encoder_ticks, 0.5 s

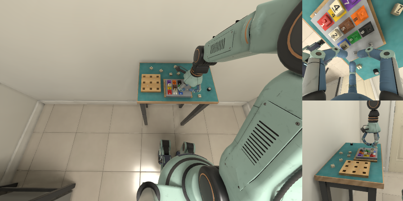R joints -6 17 118 -1 35 64, 396 46 850, 1 1 -100, 53 -85 -1, 27, tips 0 -22 132, 19 10 133, -19 10 132. Torso joints 203. Base. Camera 36 216 1429, 41 5 -91, 11 -99 0
1980,2241,3388,2038,2442,2782,27,0,-22,132,19,10,133,-19,10,132,203,0,0,2048

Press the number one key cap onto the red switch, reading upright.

2119,2260,3429,2070,2393,2648,28,0,-22,132,19,11,133,-20,11,132,203,0,0,2048
